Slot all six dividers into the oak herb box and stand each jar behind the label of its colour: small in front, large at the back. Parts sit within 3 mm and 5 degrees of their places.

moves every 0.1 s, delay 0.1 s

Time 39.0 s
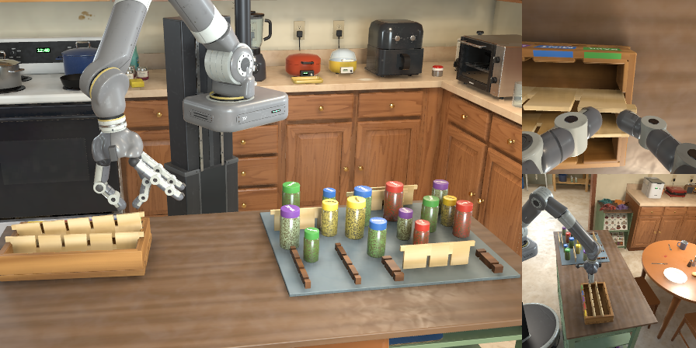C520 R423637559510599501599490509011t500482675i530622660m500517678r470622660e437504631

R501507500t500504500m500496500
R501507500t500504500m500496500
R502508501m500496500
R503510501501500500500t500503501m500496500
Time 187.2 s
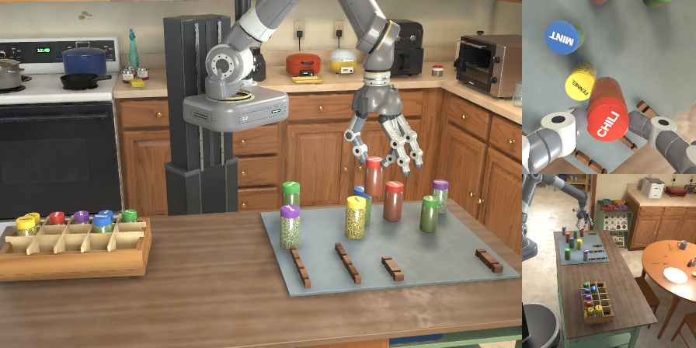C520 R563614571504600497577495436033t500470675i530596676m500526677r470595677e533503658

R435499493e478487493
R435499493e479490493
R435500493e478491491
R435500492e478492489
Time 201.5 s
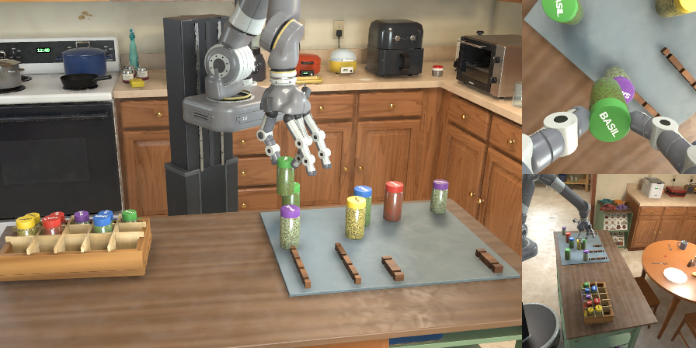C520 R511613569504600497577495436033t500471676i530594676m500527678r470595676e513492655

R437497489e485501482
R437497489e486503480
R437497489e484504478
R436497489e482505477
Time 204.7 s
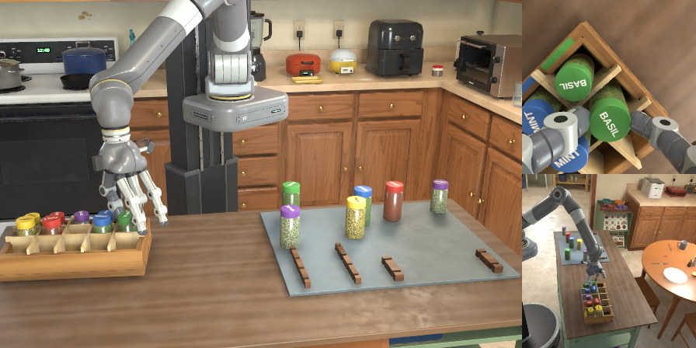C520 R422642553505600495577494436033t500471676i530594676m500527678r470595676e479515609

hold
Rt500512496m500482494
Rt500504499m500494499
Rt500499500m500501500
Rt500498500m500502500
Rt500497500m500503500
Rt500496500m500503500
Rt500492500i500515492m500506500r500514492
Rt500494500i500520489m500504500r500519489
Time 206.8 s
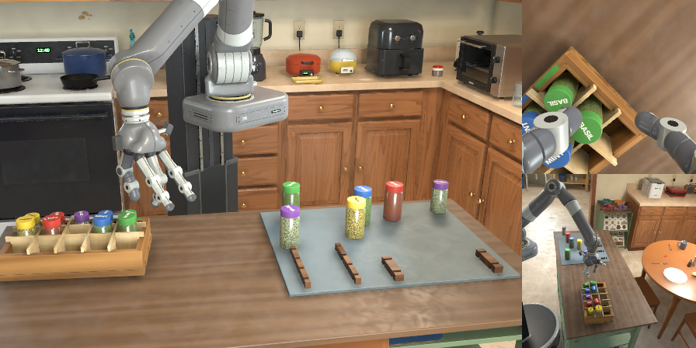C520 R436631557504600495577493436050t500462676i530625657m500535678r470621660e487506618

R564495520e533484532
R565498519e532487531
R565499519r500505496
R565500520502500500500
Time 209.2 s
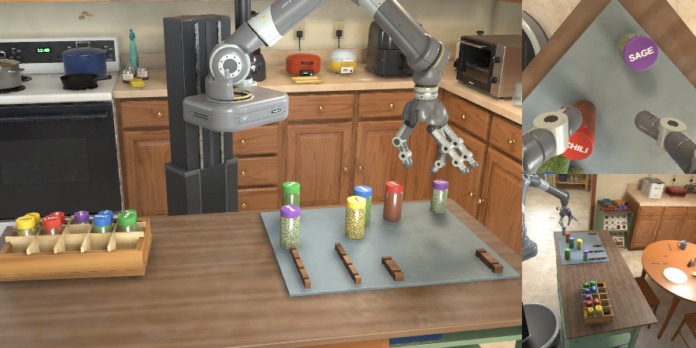C520 R608631611502600497577496436050t500462676i530625657m500535678r470625656e551516682

R531506509
R518506505
R509505502
R504503500
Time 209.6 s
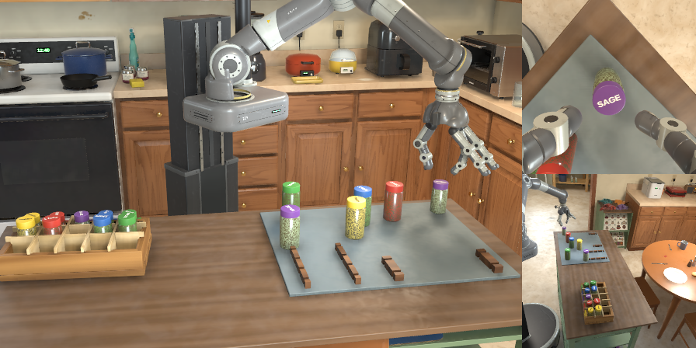C520 R621633615503600497577496436050t500462676i530625657m500535678r470625656e557524683

hold
hold
hold
R499507500
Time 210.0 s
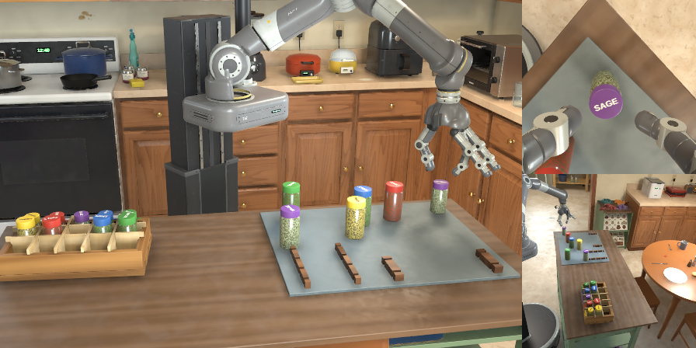C520 R622634615503600497577495436050t500462676i530625657m500535678r470625656e557525683

R499514500
R499519499
R499520499
R499517500
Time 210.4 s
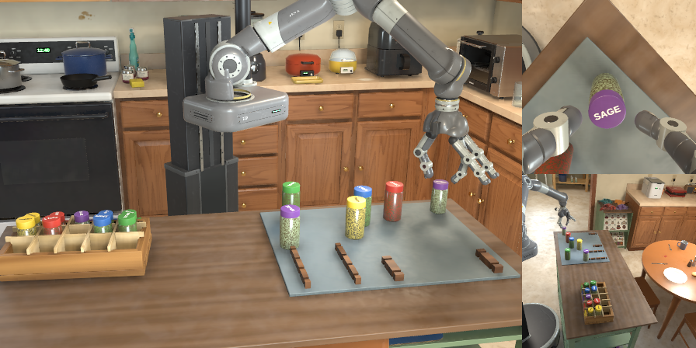C520 R621640615503600497577495436050t500462676i530625657m500535678r470625656e559527682

R500511500
R500505500500500500500
hold
hold
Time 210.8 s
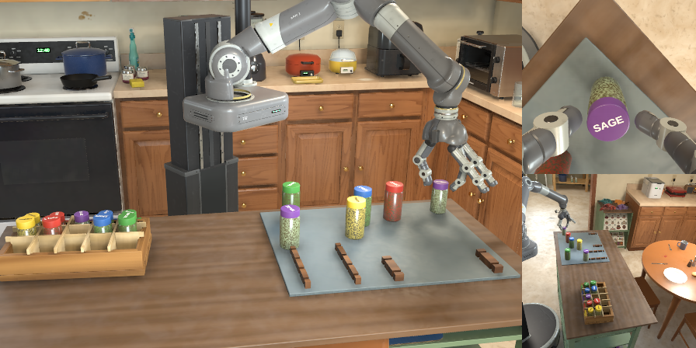C520 R621645615503600497577496436050t500462676i530625657m500535678r470625656e560529681

hold
Rt500506500m500495500
hold
Rm500494500
Rt500506500m500495500
Rt500506500m500495500
Rt500506500m500495500
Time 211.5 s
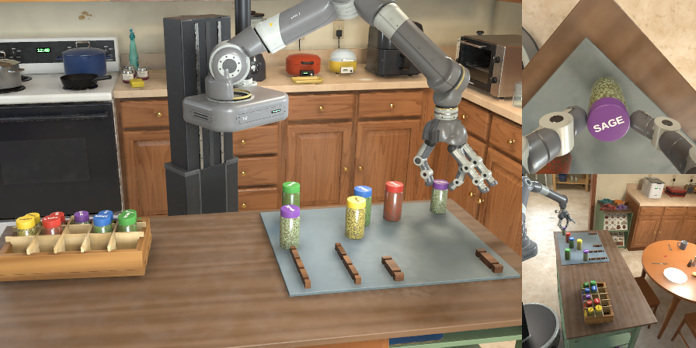C520 R621645615503600497577496436038t500468676i530625657m500529678r470625656e560529681

Rt500503499i500499501m500494498r500499501
Rt500508497i500495504m500485495r500494505
Rt500514495i500493506m500476491r500493506
Rt500516494i500493506m500476491r500493506
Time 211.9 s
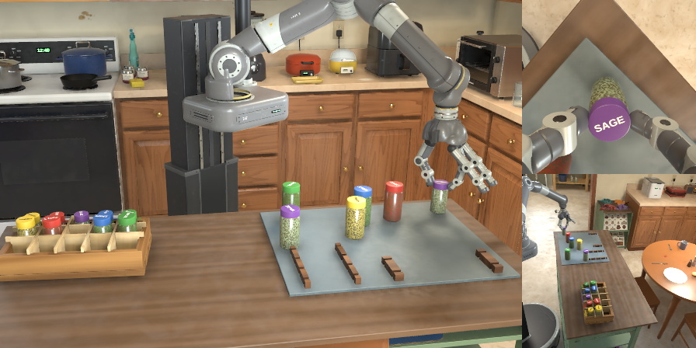C520 R621645615503600497577496436034t500470676i530624658m500528678r470624658e560529681

R500494500t500516495i500492506m500476492r500492506
R500485500i500492506r500492506
R499473499i500492506m500476491r500492506e494489504
R498460499i500492505r500492505e490484505
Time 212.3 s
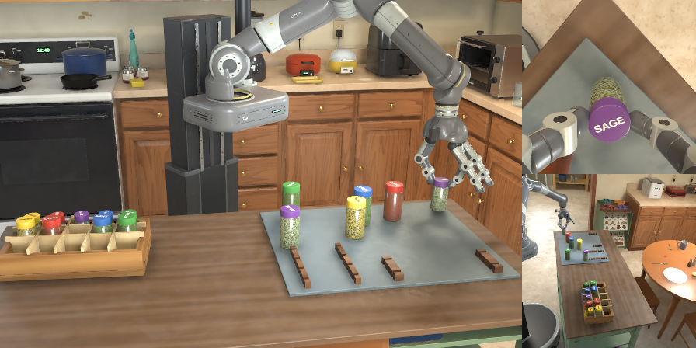C520 R621642615503600497577496436033t500471676i530614665m500527678r470614665e559528682

R491455497i500492505r500492505e485477504
R477457494i500493504r500492505e480471502
R461463489i500492504r500492505e475468501
R447472485e472467499
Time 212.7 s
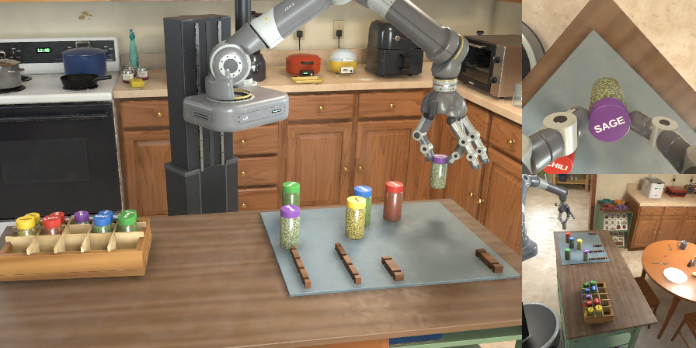C520 R617624613504600497577495436033t500471676i530605671m500527678r470605672e553518684

R440481483i500494503r500497502e470469497
R437489483i500494503r500499500e471472494
R436494482e472476493
R436497482e473479491
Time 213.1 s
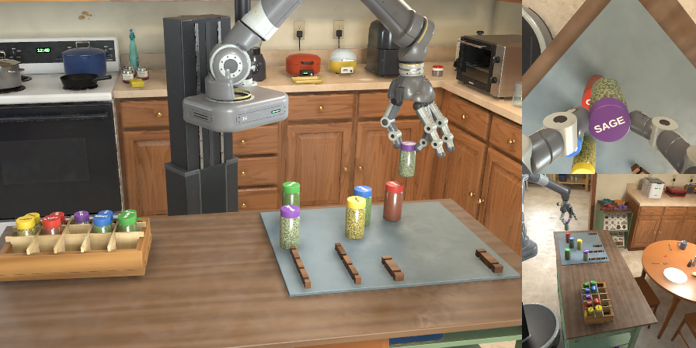C520 R591615606504600497577495436033t500471676i530598675m500527678r470599675e539503683

R435499482r500498501e474482489
R435499482e474483489
R436499483e475485488
R436500482e476488487
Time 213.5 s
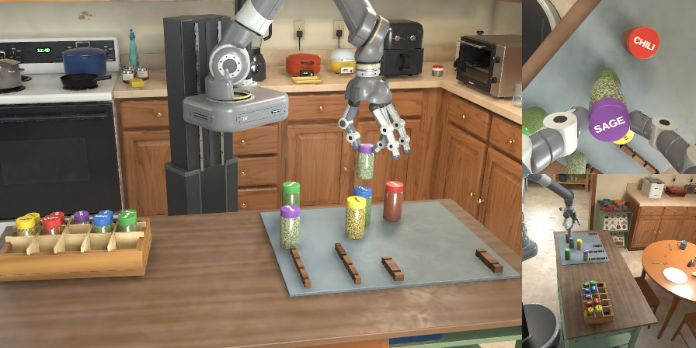C520 R563614598504600497577495437033t500471676i530595677m500527678r470598675e526494678

R436500482e477490486
R436500482e478491486
R436500483e480493485
R436499482e482495484
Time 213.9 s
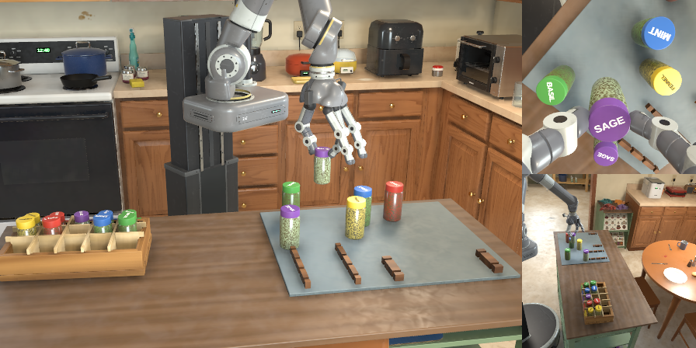C520 R534614590504600497577495437033t500471676i530595677m500527678r470597676e515489672

R437499483e484497483
R437500482
R436500482
R436499482
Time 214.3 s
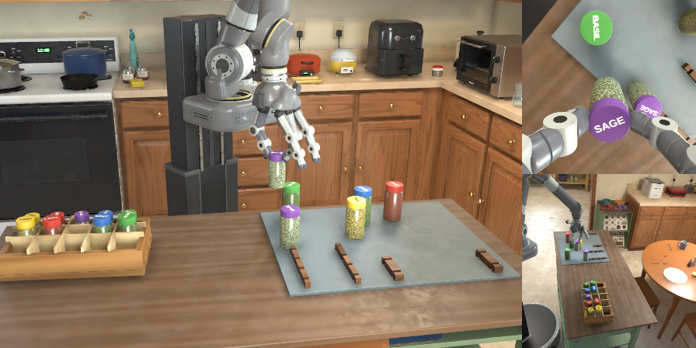C520 R506614582504600497577495437033t500471676i530595677m500527678r470597676e507487664

R437499483
R437500482e493507472
R436500482e494510469
R437500482
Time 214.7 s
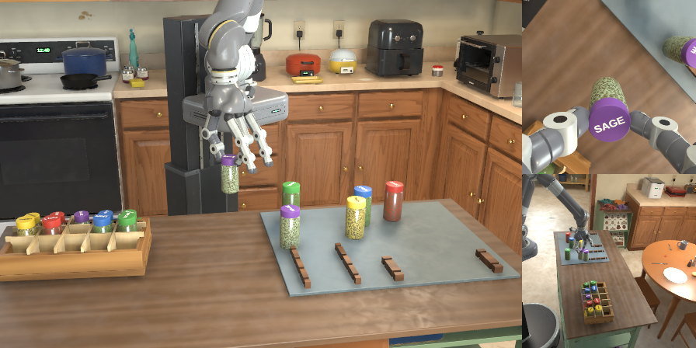C520 R477614574504600497577495437033t500471676i530595677m500527678r470597676e502489652

R436500483
R436499483
R436499482
R437500482e477518464
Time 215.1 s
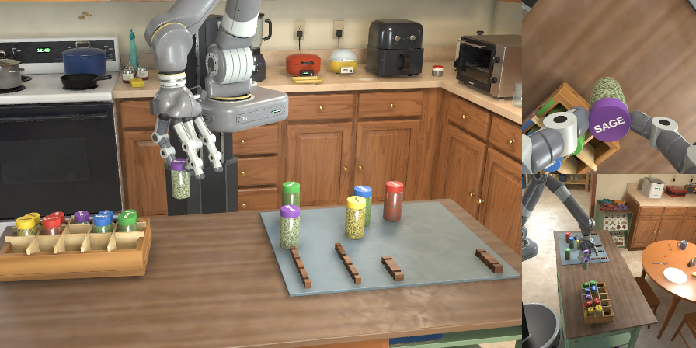C520 R449614566504600498577496437033t500471676i530595677m500527678r470597676e495494637

R437500482e475520465
R437500483e469521468
R438501484
R440502484
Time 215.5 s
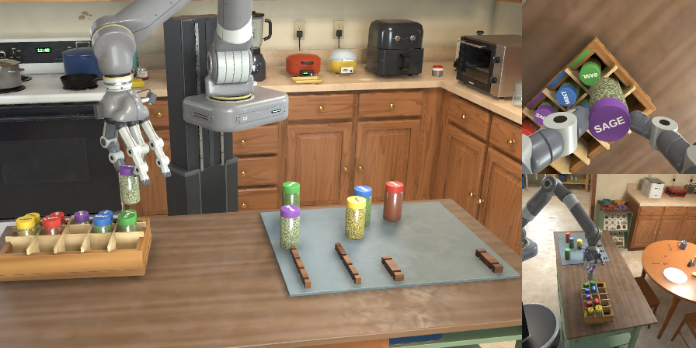C520 R421614557504600498577496437033t500471676i530595677m500527678r470597676e483503621

R449503486
R463503489
R476503493
R487504496
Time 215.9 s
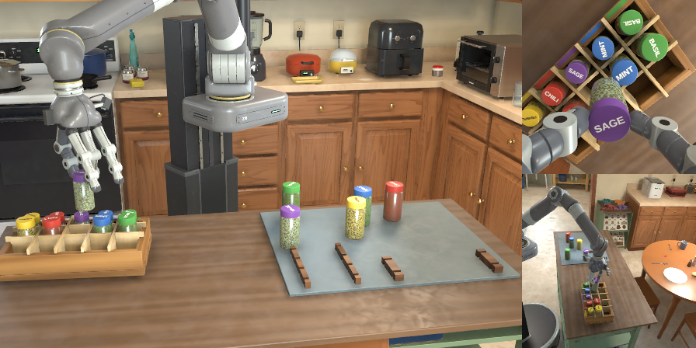C520 R398616551504600498577496436033t500471676i530595677m500527678r470597676e468512611

R494503498
hold
hold
hold
